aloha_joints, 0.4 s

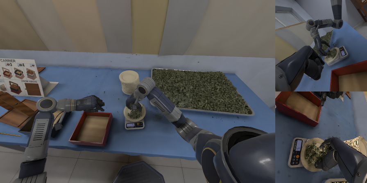R joints 24 40 -52 99 37 -98 -13, 456 -75 840, -9 -24 -97, 58 78 -25, 54, tips 15 13 124, 21 81 126, 4 81 125, -13 81 122, -27 84 109. L joints 56 38 -56 92 97 -86 -73, 452 119 899, 15 -49 -86, 1 87 -50, 0, tips 21 -44 80, 17 -47 124, 6 -43 75, -10 -40 66, -22 -38 60. Torso joints 521. Base. Head -12 47. Camera 111 -16 1382, 67 -14 -73, -21 -98 0
[0.973, 0.659, -0.973, 1.603, 1.684, -1.501, -1.276, 0.00, 0.021, -0.044, 0.080, 0.017, -0.047, 0.124, 0.006, -0.043, 0.075, -0.010, -0.040, 0.066, -0.022, -0.038, 0.060, 0.413, 0.693, -0.914, 1.736, 0.653, -1.704, -0.228, 0.56, 0.015, 0.013, 0.124, 0.021, 0.081, 0.126, 0.004, 0.081, 0.125, -0.013, 0.081, 0.122, -0.027, 0.084, 0.109, 0.521, 0.000, 0.000, 0.000, -0.209, 0.819]

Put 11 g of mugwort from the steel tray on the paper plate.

[0.973, 0.659, -0.973, 1.602, 1.685, -1.501, -1.276, 0.00, 0.022, -0.044, 0.080, 0.017, -0.047, 0.125, 0.006, -0.043, 0.074, -0.010, -0.040, 0.066, -0.022, -0.038, 0.060, 0.523, 0.566, -0.908, 1.827, 0.652, -1.583, -0.333, 0.75, 0.015, 0.004, 0.124, 0.021, 0.090, 0.126, 0.004, 0.090, 0.125, -0.013, 0.090, 0.122, -0.027, 0.090, 0.108, 0.521, 0.000, 0.000, 0.000, -0.208, 0.819]
